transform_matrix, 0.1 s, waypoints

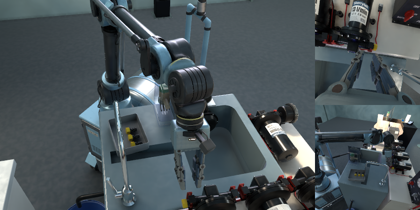R 662 633 1090, 24 21 -95, 66 -75 0, 28. Camera 1034 777 1699, -62 -40 -68, -55 84 0
matrix: 0.711 0.663 0.236 0.662 0.630 -0.749 0.206 0.633 0.313 0.002 -0.950 1.090; gripper: 0.028

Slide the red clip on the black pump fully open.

matrix: 0.699 0.675 0.237 0.667 0.642 -0.738 0.209 0.635 0.316 0.006 -0.949 1.081
